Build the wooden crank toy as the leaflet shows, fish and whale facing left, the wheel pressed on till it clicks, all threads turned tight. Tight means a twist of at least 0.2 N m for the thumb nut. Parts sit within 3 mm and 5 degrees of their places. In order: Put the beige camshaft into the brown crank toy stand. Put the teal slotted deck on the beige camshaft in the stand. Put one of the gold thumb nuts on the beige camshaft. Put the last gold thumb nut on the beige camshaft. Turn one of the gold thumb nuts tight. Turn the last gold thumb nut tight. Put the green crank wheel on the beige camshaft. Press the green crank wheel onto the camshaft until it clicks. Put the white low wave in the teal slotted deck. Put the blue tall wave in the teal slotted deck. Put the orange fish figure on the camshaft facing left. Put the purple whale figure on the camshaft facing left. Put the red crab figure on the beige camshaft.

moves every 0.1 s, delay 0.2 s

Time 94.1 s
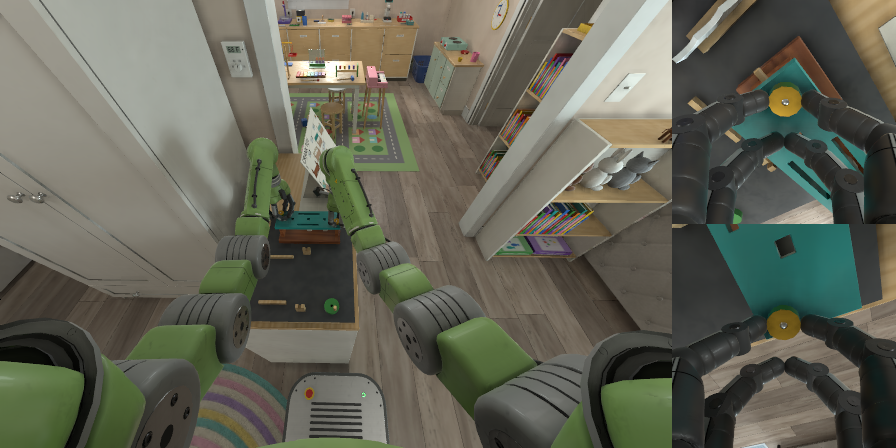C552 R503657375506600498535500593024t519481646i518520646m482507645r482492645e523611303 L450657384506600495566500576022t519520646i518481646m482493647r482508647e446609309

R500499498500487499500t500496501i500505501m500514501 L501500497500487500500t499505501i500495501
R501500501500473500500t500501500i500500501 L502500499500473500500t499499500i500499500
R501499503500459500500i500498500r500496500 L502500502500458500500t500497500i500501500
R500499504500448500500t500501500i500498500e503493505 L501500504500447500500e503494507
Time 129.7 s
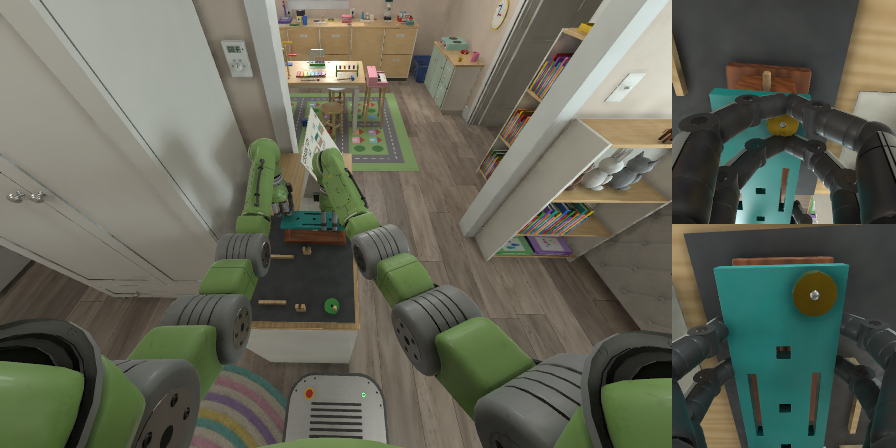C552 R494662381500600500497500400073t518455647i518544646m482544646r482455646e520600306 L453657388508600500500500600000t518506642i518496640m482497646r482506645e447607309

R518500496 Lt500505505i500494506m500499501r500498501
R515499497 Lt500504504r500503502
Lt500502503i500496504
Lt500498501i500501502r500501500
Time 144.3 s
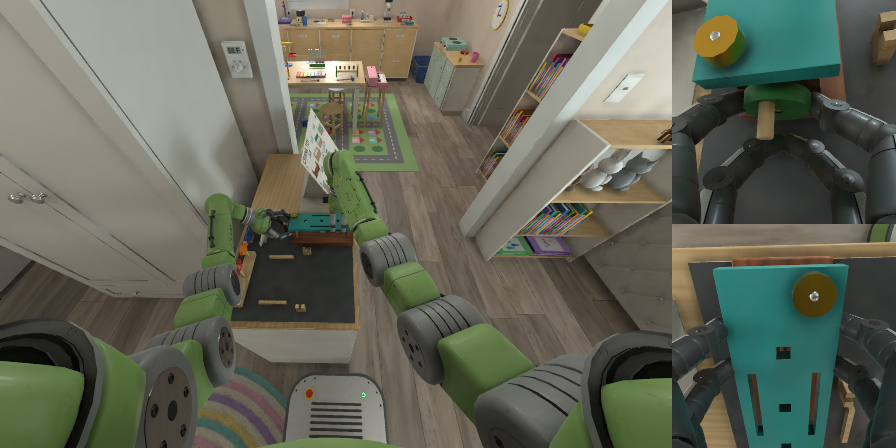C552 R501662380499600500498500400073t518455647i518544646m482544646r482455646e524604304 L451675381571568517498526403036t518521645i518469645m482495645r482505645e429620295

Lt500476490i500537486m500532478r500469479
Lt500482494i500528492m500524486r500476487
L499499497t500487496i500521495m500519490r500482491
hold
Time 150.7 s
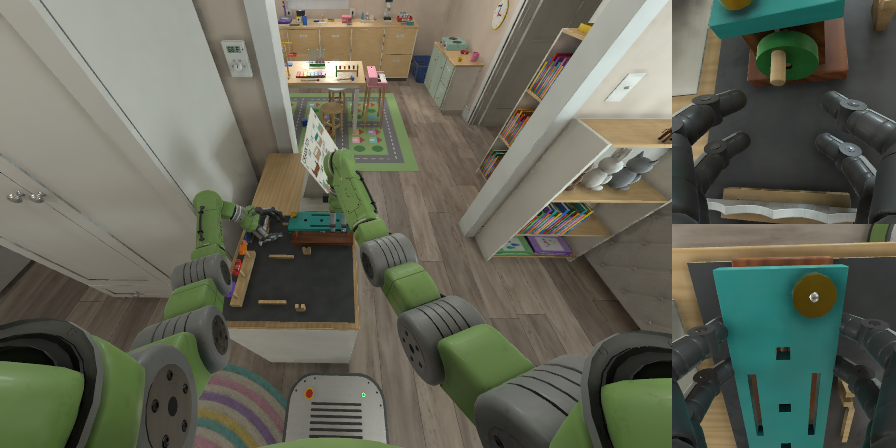C552 R501662380498600500498500400073t518455647i518544646m482544646r482455646e524604304 L442674383570570517497526403052t519533647i518466647m482466647r482533647e424615299

L499499497500500500500t500495500i500505500m500505500r500495500
Lt500495500i500505500m500505500r500495500
L500499497t500495500i500505500m500505500r500495500
Lt500495500i500505500m500505500r500495500
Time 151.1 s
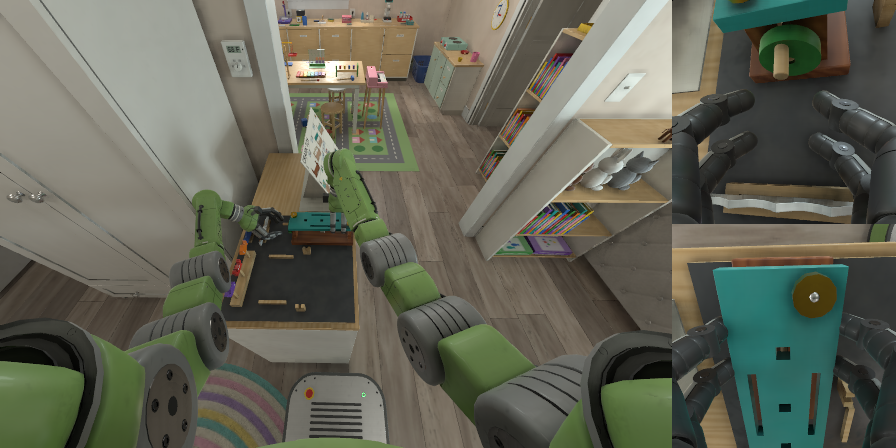C552 R501662380498600500498500400073t518455647i518544646m482544646r482455646e524604304 L441674383570570517497526403040t519527647i518471647m482471647r482528647e424614300

Lt500495500i500505500m500505500r500495500
Lt500495500i500505500m500505500r500495500
L501499497t500495500i500505500m500505500r500495500
Ri499453486m499453486r499549485 Lt500495500i500505500m500505500r500495500
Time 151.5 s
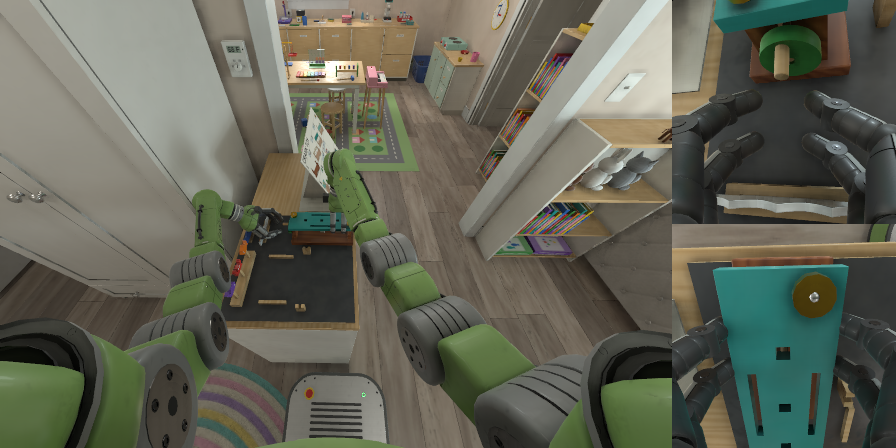C552 R501662380498600500498500400073t518455647i518544646m482544646r482455646e524604304 L441674383570570517497526403028t519521647i518477647m482477647r482522647e424614300

L502499497t500495500i500505500m500505500r500495500
Ri499453486m499453486r499549485 L505499496t500495500i500505500m500505500r500495500
Ri499453486m499453486r499549485 L507499496t500495500i500505500m500505500r500495500
Ri499453486m499453486r499549485 L508500497t500495500i500505500m500505500r500495500
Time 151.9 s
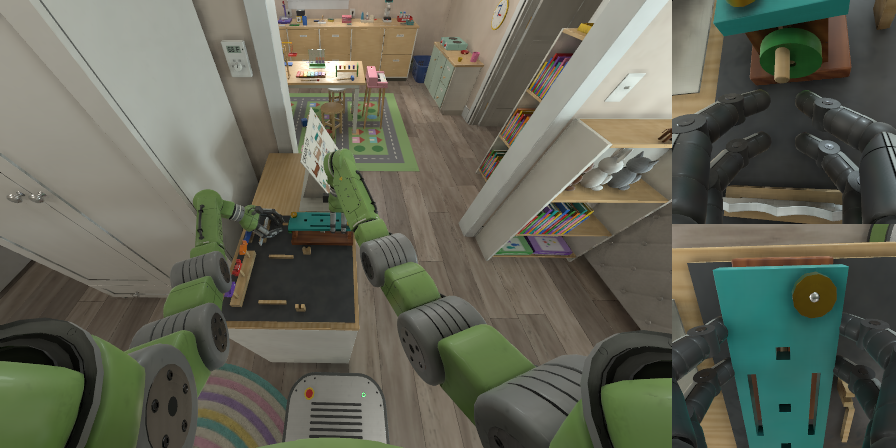C552 R501662380499600500498500400073t518455647i518544646m482544646r482455646e524604304 L442674383570570517497526403016t519515647i518483647m482483647r482516647e424614299

Ri499453486m499453486r499549485 L509500497t500495500i500505500m500505500r500495500
Ri499453486m499453486r499549485 L508499497t500495500i500505500m500505500r500495500
Ri499453486m499453486r499549485 L507499497t500495500i500505500m500505500r500495500
R499499497i499453486m499453486r499549485 L507500497i500505500m500505500r500495500
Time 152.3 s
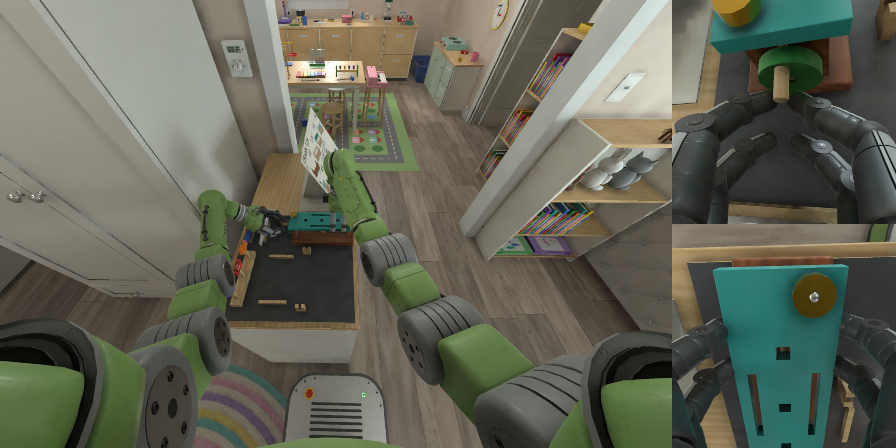C552 R501662380498600500498500400073t518455647i518544646m482544646r482455646e524604304 L446674383569570517497526403004t519508647i518488647m482489647r482511647e426616298

R497499497i499453486m499453486r499549485 L507500497i500505500m500505500r500495500
R496499497i499453486m499452486r499549485 L509500497t500494497i500510496m500509496r500491496
R495499496i499453486m499452485r499549485 L511500497t500482490i500526485m500525485r500475485
R494499496i499453486m499452485r499549485 L512501497t500472482i500538473m500537472r500463472
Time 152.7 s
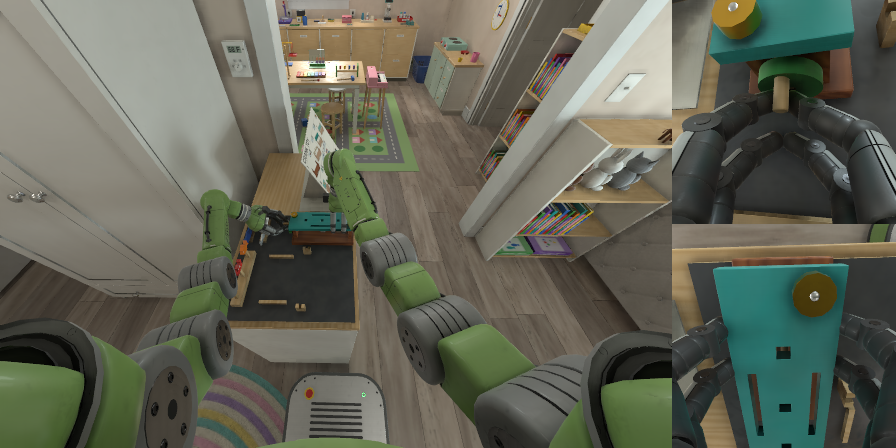C552 R501662380499600500498500400073t518455647i518544646m482544646r482455646e524604305 L448674383569570517498526403000t518506647i518491647m482493647r482506647e428617298

R493498496i499453486m499452485r499549485 L512501497t501470480i500540470m500539469r500461469
L511501496t501472481i500539472m500538471r500462471
Lt501476485i500534478m500533477r500467477
R492498496 Lt501480488i500529483m500528482r500471482
Lt501484491i500524488m500523487r500477487
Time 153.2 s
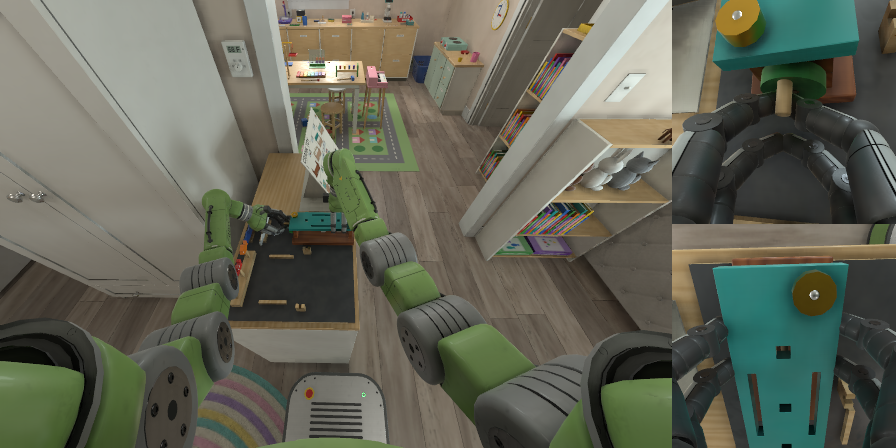C552 R501662380500600500498500400073t518455647i518544646m482544646r482455646e524604305 L449673383569570517498526403000t518503645i518494645m482495645r482504645e428617297

R494499496 L506502496t501488494i500518492m500517491r500483491
R495499496 L502502496t501492497i500512496m500511495r500489495
R497499496 L498502497t501495498i500508498m500507497r500493497
R499499496 L495501497i500509497m500508497r500492497
L491500497t501493497i500511496m500510496r500490496
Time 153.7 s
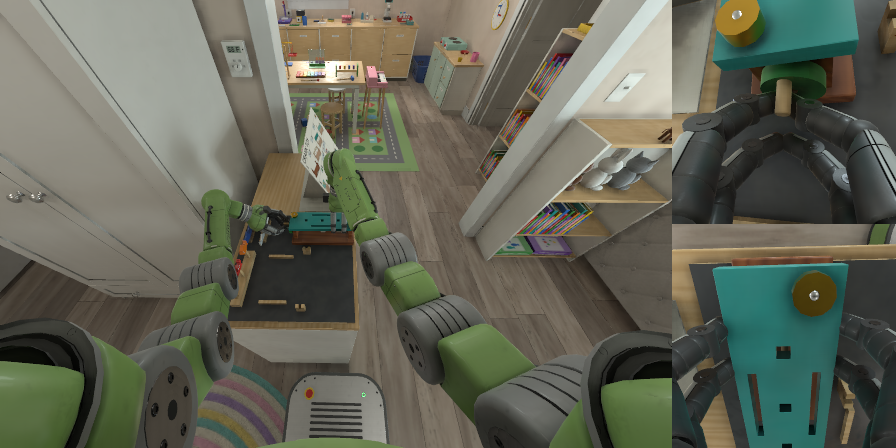C552 R501662380499600500499500400073t518455647i518544646m482544646r482455646e524604305 L448673383569570517498526403000t518503646i518493645m482494646r482505646e428617297

L487500497t500492496i500513495m500512495r500488495
L485499497t500491496i500514494m500513494r500487494
L486499496t500490495i500515493m500514493r500486493
L492499497t500489494i500516492m500515492r500485492
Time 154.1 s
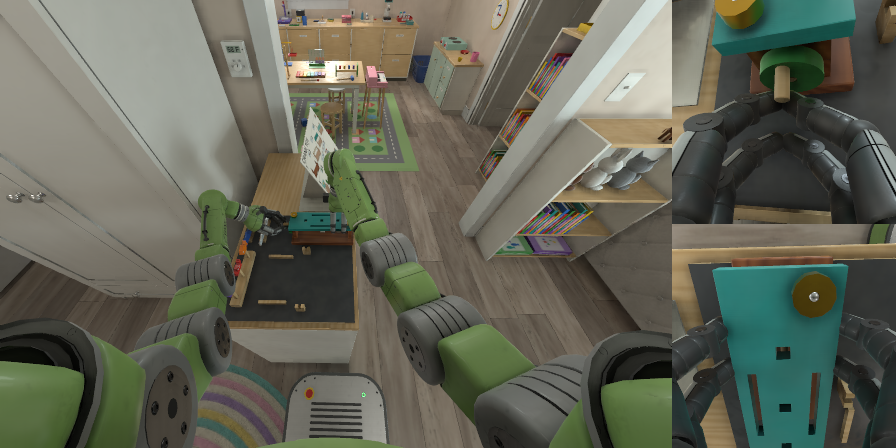C552 R501662380499600500498500400073t518455647i518544646m482544646r482455646e524604304 L445674383570570517498526403000t518504646i518493646m482494646r482505646e425616299

Lt500488494i500517491m500517491r500483491
L499499497t500487494i500518491m500518491r500482491
Lt500493497i500510496m500509496r500491496
Lt500497498i500504498m500503498r500497498
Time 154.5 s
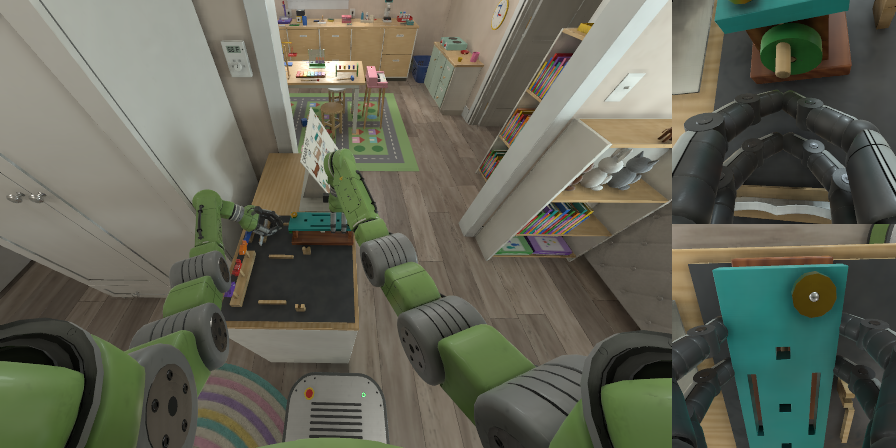C552 R501662380499600500498500400073t518455647i518544646m482544646r482455646e524604304 L441674383570570517497526403000t518504646i518493646m482494646r482505646e424614300

Lt500498498i500503498
Lm500503498r500497498
L499500498
hold
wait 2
